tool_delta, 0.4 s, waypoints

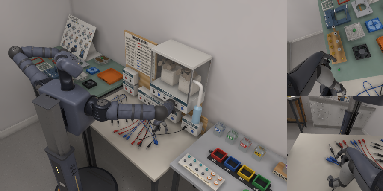R 130 1277 1221, 16 90 -40, -96 4 -28, 42, tips 15 8 119, 15 87 120, 7 43 74, -10 40 66, -22 39 59. L -541 1076 1657, 51 85 -10, 75 -50 -44, 72, tips 15 12 123, 16 -106 124, 6 -44 74, -10 -40 66, -21 -39 60. Base. Camera 2133, 1 61 79, 100 -1 0

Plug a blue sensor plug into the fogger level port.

R501513500486502518500t498501500m500500498r500500500l500500500 L500499500499500499499t500500500i500500500m500500500r500500499l499500501 B500500500
